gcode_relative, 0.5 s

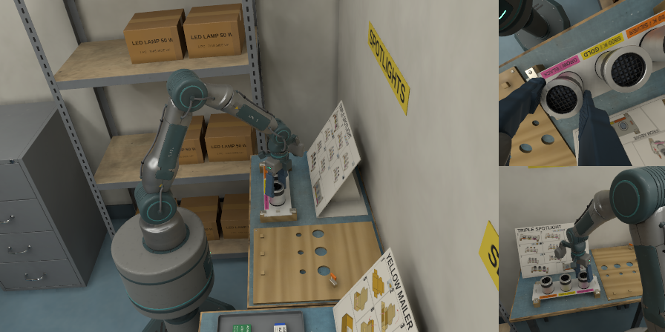R 473 159 91, -1 1 -100, 72 70 0, 59. Base. Camera 389 -1159 1183, -2 80 -60, 99 -5 -10

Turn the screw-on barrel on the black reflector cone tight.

G91 G1 X6.0 Y-24.1 Z0.3 A-0.2 B-0.3 C-50.4 S48.8
